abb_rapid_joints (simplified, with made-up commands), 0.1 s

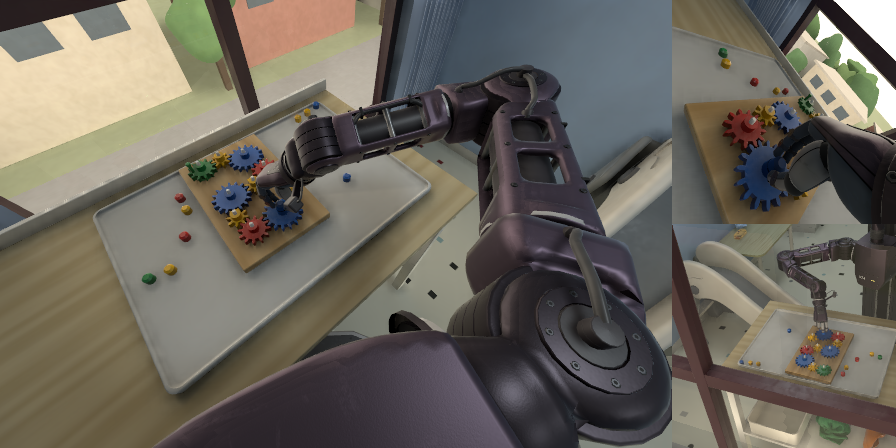R joints 87 48 -97 127 55 -56 48, 437 -48 71, 0 0 -100, 75 66 0, 17, tips 13 24 104, 20 53 105, 5 53 105, -9 34 56, -18 33 50. Torso joints 547. Base. Camera 113 -30 492, 47 -21 -86, -41 -91 0
MoveAbsJ [86.9,47.6,-97.2,127.1,55.4,-56.4,48.3], v10, fine, tool0;
g_MoveTo 16.5;
Set_thumb [13.1,23.5,104.2];
Set_index [20.4,52.5,105.4];
Set_middle [5.2,52.7,105.3];
Set_ring [-8.6,33.7,55.6];
Set_little [-17.9,32.9,49.8];
Set_torso [546.8];
Set_base [0.0,0.0,0.0];

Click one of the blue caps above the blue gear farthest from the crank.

MoveAbsJ [87.5,47.7,-96.9,127.4,56.2,-56.7,48.2], v30, fine, tool0;
g_MoveTo 0.9;
Set_thumb [13.1,27.5,104.2];
Set_index [20.3,49.2,105.2];
Set_middle [5.2,53.8,105.3];
Set_ring [-8.7,33.8,55.5];
Set_little [-17.6,32.9,49.8];
Set_base [0.1,0.1,0.0];
